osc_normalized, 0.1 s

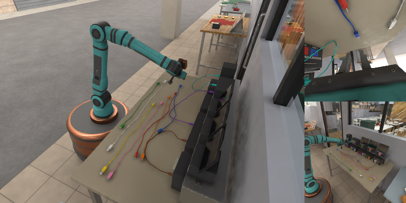R 736 56 108, 25 69 -68, -94 33 -1, 27. Camera 773 -1183 783, -17 79 -60, 98 22 1

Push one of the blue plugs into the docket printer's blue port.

[-0.007, 0.026, -0.011, 0.001, 0.006, 0.036, 0.51]
